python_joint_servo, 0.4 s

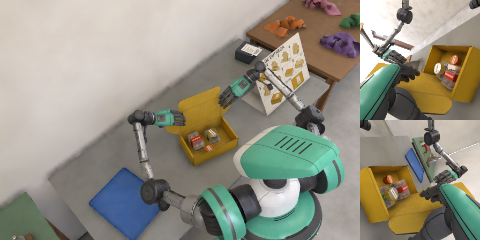R joints 74 38 -44 66 112 -90 -99, 593 -164 201, 30 38 -87, -46 86 22, 96, tips 15 -11 123, 21 103 125, 4 106 126, -13 107 122, -28 104 102. L joints 68 33 -32 68 102 -94 -97, 592 160 202, 32 -38 -87, 46 86 -21, 96, tips 15 12 123, 22 -105 124, 4 -106 126, -12 -107 122, -28 -104 103. Torso joints 231. Base. Camera -280 434 1378, 59 -21 -78, -42 -90 -7
right.servo_j([1.286, 0.659, -0.760, 1.160, 1.955, -1.568, -1.736])
right.gripper.move(0.096)
right.move_thumb(0.015, -0.011, 0.123)
right.move_index(0.021, 0.103, 0.125)
right.move_middle(0.004, 0.106, 0.126)
right.move_ring(-0.013, 0.107, 0.122)
right.move_little(-0.028, 0.104, 0.102)
left.servo_j([1.193, 0.575, -0.554, 1.187, 1.787, -1.646, -1.697])
left.gripper.move(0.096)
left.move_thumb(0.015, 0.012, 0.123)
left.move_index(0.022, -0.105, 0.124)
left.move_middle(0.004, -0.106, 0.126)
left.move_ring(-0.012, -0.107, 0.122)
left.move_little(-0.028, -0.104, 0.103)
torso.move(0.231)
base.move(0.000, 0.000, 0.000)

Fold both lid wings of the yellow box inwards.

right.servo_j([1.300, 0.639, -0.764, 1.127, 1.942, -1.568, -1.746])
right.move_thumb(0.015, -0.012, 0.123)
right.move_index(0.021, 0.105, 0.124)
right.move_middle(0.004, 0.107, 0.126)
right.move_little(-0.028, 0.105, 0.102)
left.servo_j([1.215, 0.555, -0.562, 1.148, 1.775, -1.650, -1.717])
left.move_index(0.021, -0.106, 0.124)
left.move_middle(0.004, -0.106, 0.125)
left.move_little(-0.028, -0.105, 0.103)
base.move(0.000, 0.000, -0.001)
